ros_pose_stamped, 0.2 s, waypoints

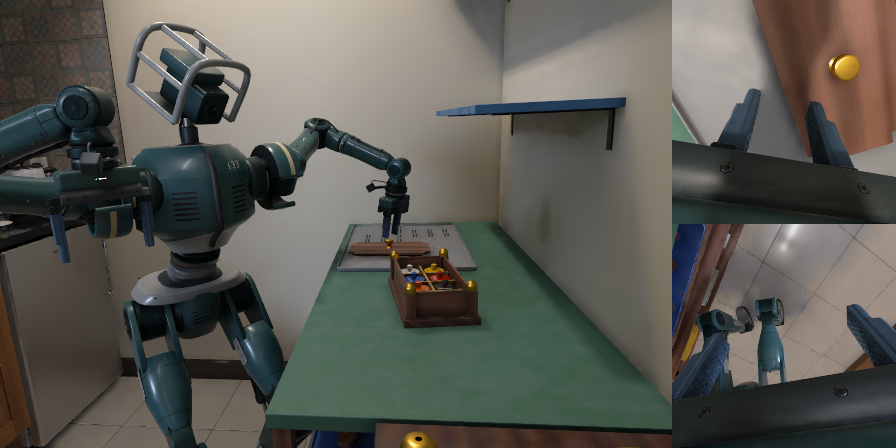R 372 -273 270, 0 0 -100, 0 -100 0, 110. L 97 588 87, -17 -4 -99, -23 97 0, 44. Base. Camera 1141 -403 443, -78 58 -22, 60 79 -5
right_pose: {position: {x: 0.3715, y: -0.2726, z: 0.2702}, orientation: {x: -1.000, y: 0.000, z: 0.000, w: 0.001}}
right_gripper: {position: 0.1100}
left_pose: {position: {x: 0.0973, y: 0.5878, z: 0.0870}, orientation: {x: 0.118, y: -0.989, z: 0.009, w: 0.086}}
left_gripper: {position: 0.0435}
base: {forward: 0.0000, left: 0.0000, turn_left: 0.000}

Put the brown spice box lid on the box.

right_pose: {position: {x: 0.3715, y: -0.2725, z: 0.2700}, orientation: {x: -1.000, y: 0.000, z: 0.000, w: 0.000}}
left_pose: {position: {x: 0.0581, y: 0.6222, z: 0.0780}, orientation: {x: 0.035, y: -0.996, z: 0.002, w: 0.086}}
